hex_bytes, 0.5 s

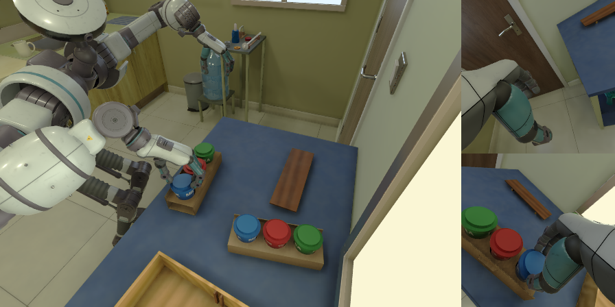R -158 524 471, 1 100 1, 100 -1 -8, 53, tips 22 20 153, 30 92 154, 6 95 155. L -78 466 1086, 0 100 1, -98 0 18, 80, tips 21 -7 153, 30 -108 155, 6 -108 154. Camera 631, -2 67 74, 100 3 0

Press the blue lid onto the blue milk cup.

7FC8007F0800800800ADC80080080080080080080080080080180280080080080052A800800800800800800800800800
